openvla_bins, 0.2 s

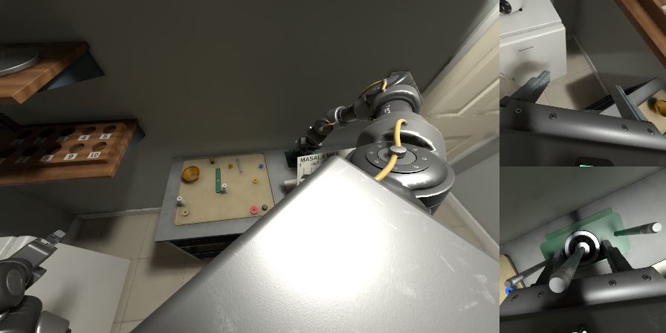R 314 -96 951, 4 25 97, 100 7 -5, 68. L -546 224 420, -61 10 79, 54 -68 50, 110. Base. Head -41 54. Camera 809, 0 -59 -81

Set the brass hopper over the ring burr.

121 133 110 128 127 127 159 128 128 128 128 128 128 255 128 128 128 128 128
